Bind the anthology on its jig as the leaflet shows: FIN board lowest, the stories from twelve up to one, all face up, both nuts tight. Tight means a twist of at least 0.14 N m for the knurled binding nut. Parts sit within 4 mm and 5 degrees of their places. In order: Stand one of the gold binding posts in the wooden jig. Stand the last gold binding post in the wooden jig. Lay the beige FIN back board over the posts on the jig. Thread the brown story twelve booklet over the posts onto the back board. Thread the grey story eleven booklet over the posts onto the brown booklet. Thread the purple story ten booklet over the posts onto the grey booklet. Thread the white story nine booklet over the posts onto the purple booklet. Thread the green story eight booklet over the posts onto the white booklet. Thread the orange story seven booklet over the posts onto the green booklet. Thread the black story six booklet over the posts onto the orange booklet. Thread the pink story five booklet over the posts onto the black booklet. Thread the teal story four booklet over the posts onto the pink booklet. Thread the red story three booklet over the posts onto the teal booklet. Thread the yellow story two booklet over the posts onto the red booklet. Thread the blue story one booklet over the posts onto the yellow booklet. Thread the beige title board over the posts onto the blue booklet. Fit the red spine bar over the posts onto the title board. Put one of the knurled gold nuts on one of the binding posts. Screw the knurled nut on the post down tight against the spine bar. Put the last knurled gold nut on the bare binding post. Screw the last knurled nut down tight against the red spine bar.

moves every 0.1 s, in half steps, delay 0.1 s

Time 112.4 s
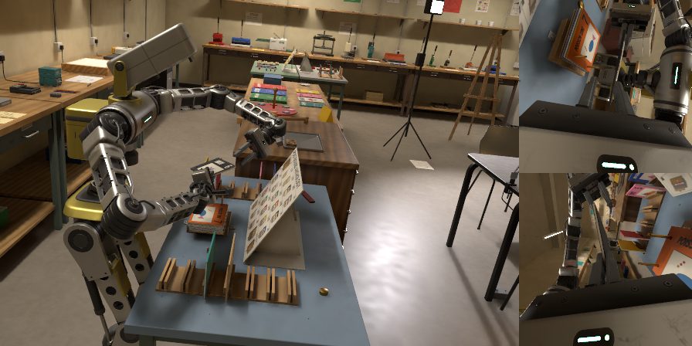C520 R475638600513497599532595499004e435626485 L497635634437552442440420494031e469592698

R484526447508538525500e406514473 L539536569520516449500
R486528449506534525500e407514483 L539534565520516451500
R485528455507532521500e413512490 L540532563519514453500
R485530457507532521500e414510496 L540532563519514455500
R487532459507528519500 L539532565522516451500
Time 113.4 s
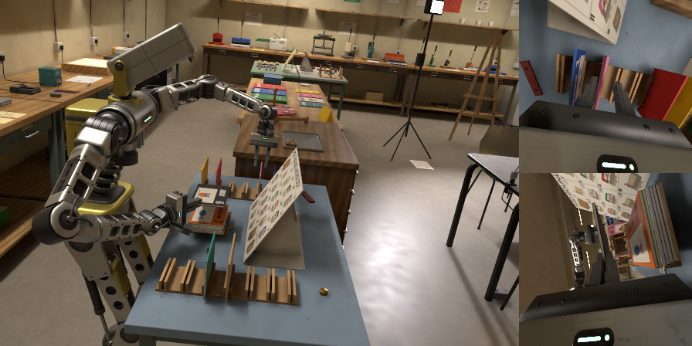C520 R469655580557500582500600500004e397631480 L518652670498598482400498503031e456585711

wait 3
L500500500
hold
hold
R500504500 L500514500
R500508500500498500500 L500530500
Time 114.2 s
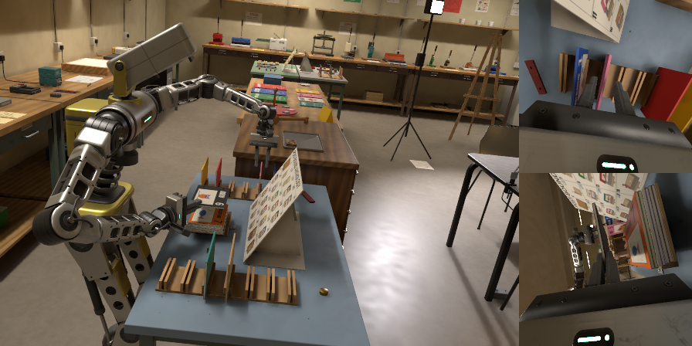C520 R469656580557500582500600500004e397632480 L519652670500598482400500504031e455585712

R500512500 L500546500
R500514500 L500552500e511510493
R498514500 L500538500e506504494
R498514500 L500516500e502502498
R500510500 L500506500e500502500
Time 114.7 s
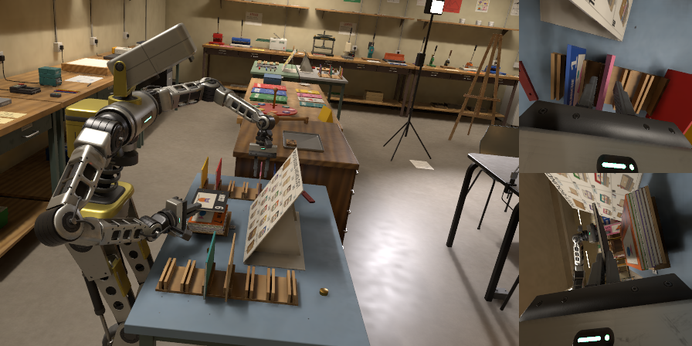C520 R468660580557501582500600500004e398633480 L519663670500598482400500504031e457587711

R502506500 Le500500500
hold
hold
hold
L500500500500500500470
hold
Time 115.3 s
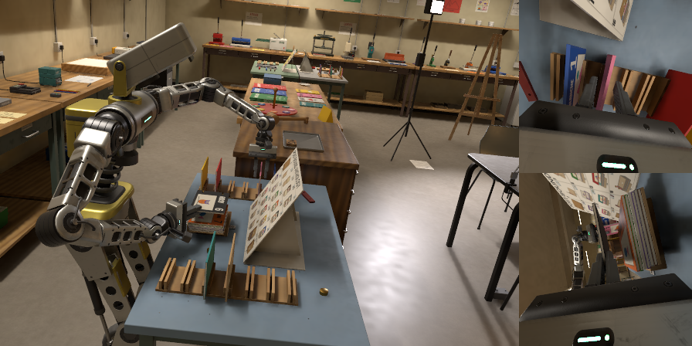C520 R469661580557501582500600500004e399633480 L519664670500598482400500504030e457587711

hold
hold
R500502500 L500486500
R500508502494500500500 L500462500
R500514502488500499500 L500428500
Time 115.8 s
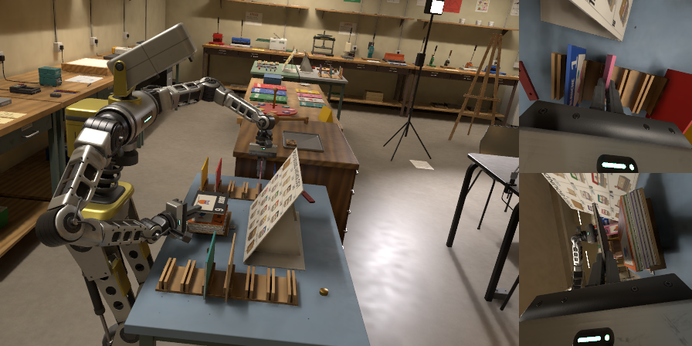C520 R469662580557501582500600499004e399633481 L519661670500598482400500504004e457587711

R498518502484500499500 L500392500
R500518500486500501500 L500388500
R500512500492500501500 L500416500
R500504500496500500500 L500452500
L500480500
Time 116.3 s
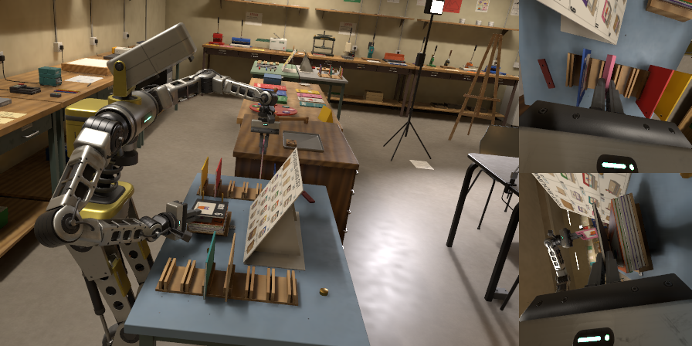C520 R469666580557511582499599488004e398634481 L519637670500598482400501504004e454579712

R500500500
hold
hold
R500500500500500500518
hold
hold
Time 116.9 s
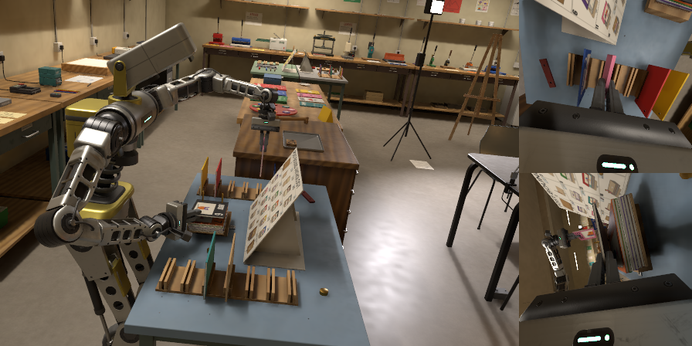C520 R469666581557511582499599487012e398634481 L519636670500598482400500504004e454579712

hold
R498500496 L493498489497498508500
R495500488 L478496472493498520500
R490500475 L456492443485496539500
R487498463 L432486411476494560500
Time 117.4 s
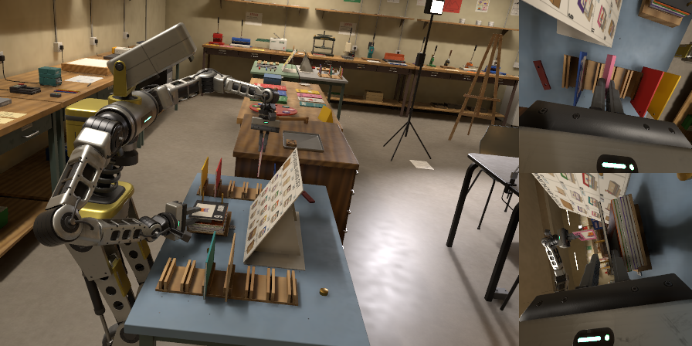C520 R468666579557511582499599487022e397633480 L516636668493598479400493503004e456579710

R487490461 L420480392471492574500
R492474471500498498500 L414474385466492580500
R500454494500490494500 L420476390468490578500e537534463
R511436517501478486500 L433484401475486568500e526532472
R518428529501468482500 L443490408480482561500
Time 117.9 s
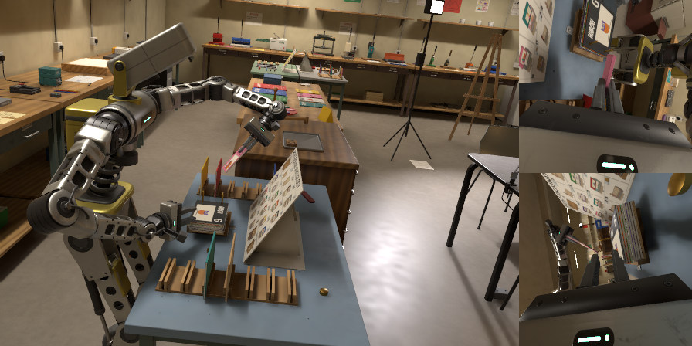C520 R466660572554510584502599487022e399621475 L496630639439565454425434506004e467585700

R521436538501466482500 L457500425489480547500
R521450542501466480500 L474510448498480532500
R523460546501464480500 L483516459500480524500
R523462546501464480500 L485518461503480520500
R522462554501466480500 L490512473503486514500
